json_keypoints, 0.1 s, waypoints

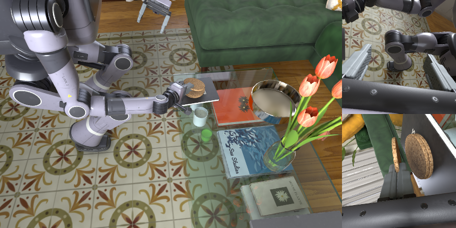R 477 -136 75, 67 67 -32, -22 -22 -95, 5. L 328 62 266, -42 -80 -43, -88 25 39, 94. Camera 331 -813 812, 5 59 -81, 100 -10 0
{"right": {"points": [396.2, -216.3, 112.7, 479.3, -132.8, 86.6, 473.7, -138.3, 63.0]}, "left": {"points": [378.2, 158.2, 317.8, 277.6, 76.4, 288.7, 378.5, 47.7, 243.9]}}

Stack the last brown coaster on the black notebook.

{"right": {"points": [403.4, -203.1, 92.8, 485.6, -119.9, 64.3, 481.0, -124.3, 45.3]}, "left": {"points": [378.2, 158.3, 317.7, 277.7, 76.4, 288.6, 378.5, 47.8, 243.8]}}
